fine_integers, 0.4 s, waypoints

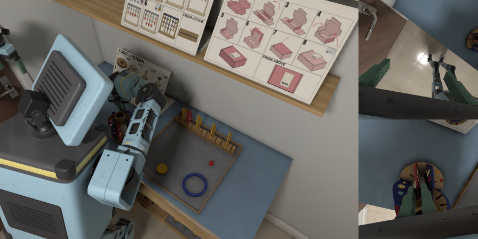R 527 4 152, 0 0 -100, 16 -99 0, 13. L 377 414 463, 0 1 -100, 0 -100 -1, 110. Base. Camera -287 -538 1157, 63 17 -76, 26 -97 0
52700,394,15241,31270,2513,41,1260,37662,41409,46296,-31313,-43,28,11000,0,0,0

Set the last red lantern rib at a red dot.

53480,-2503,20241,31357,2520,-8,1760,37651,41467,46209,-31422,-22,-13,11000,-7,-5,1
